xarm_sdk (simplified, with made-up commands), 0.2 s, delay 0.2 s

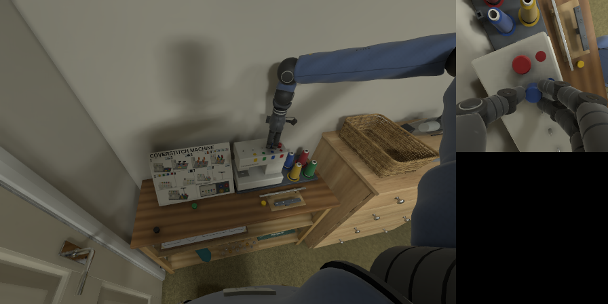R 720 -381 282, 1 1 -100, -90 44 0, 16, tips 0 -20 176, 15 17 178, -15 18 178. Base. Camera 136 -26 876, 68 -15 -71, -22 -98 0
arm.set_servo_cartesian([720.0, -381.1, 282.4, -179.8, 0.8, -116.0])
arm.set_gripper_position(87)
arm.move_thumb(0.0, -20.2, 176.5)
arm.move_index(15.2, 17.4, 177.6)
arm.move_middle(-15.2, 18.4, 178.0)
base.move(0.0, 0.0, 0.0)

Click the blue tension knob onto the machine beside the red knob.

arm.set_servo_cartesian([719.5, -381.1, 274.4, -179.8, 0.8, -116.0])
arm.set_gripper_position(0)
arm.move_thumb(0.0, 6.8, 162.5)
arm.move_index(15.2, -1.6, 169.6)
arm.move_middle(-15.2, -6.7, 166.9)
base.move(-0.1, 0.0, 0.0)
